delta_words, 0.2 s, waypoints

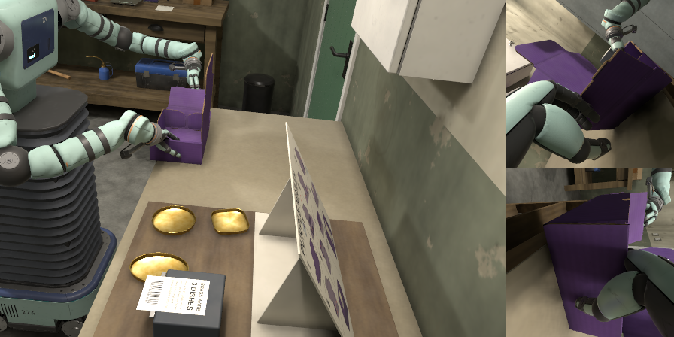R -160 626 1056, 64 76 9, -3 -9 100, 5, tips 12 36 103, 17 53 105, 3 53 105. L -155 576 1404, 19 86 -48, -18 51 84, 22, tips 13 -22 104, 18 -57 105, 3 -56 105. Base. Camera 657, 5 53 85, 99 -10 0

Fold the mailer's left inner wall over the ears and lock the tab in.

R right 1 down 7 near 1 tipnear 1 tipright 2 close 5t502511495i500493498m500497499 L up 20 near 26 tipaway 2 cw 3 open 1t500501500i500500500m500500500 B500500500
